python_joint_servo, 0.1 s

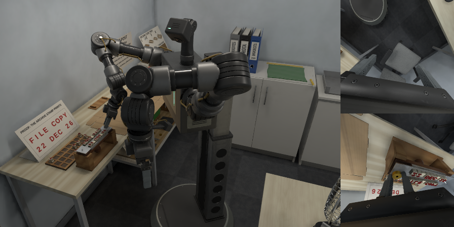R joints 110 16 -128 135 -64 -31 -155, 461 -179 129, 44 -1 -90, 2 100 0, 24. L joints 0 133 7 111 -77 41 118, 354 525 396, 0 0 -100, 0 100 0, 110. Torso joints 717. Base. Camera 423 1150 976, -21 -83 -52, -97 25 -2
right.servo_j([1.921, 0.280, -2.233, 2.357, -1.121, -0.544, -2.709])
right.gripper.move(0.024)
left.servo_j([-0.009, 2.313, 0.117, 1.930, -1.349, 0.721, 2.063])
left.gripper.move(0.110)
torso.move(0.717)
base.move(0.000, 0.000, 0.000)

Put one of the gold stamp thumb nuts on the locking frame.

right.servo_j([1.919, 0.283, -2.234, 2.356, -1.120, -0.547, -2.712])
right.gripper.move(0.034)
